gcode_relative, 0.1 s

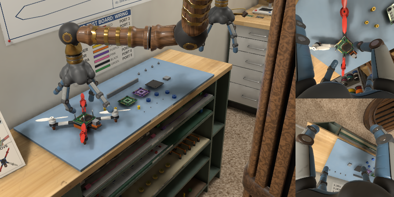R 602 -354 1061, 0 0 -100, 0 100 0, 195, tips 0 -110 179, 109 0 179, 0 109 179, -109 0 179. L 604 370 976, 0 -1 -100, 39 -92 1, 79, tips 0 50 179, 143 0 160, 0 -49 178, -146 0 158. Base. Camera -449 736 1598, 73 -47 -49, -55 -83 -3

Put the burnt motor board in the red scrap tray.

T2 G91 G1 X-0.6 Y0.0 Z-3.4 A0.0 B0.0 C0.0 S80.2
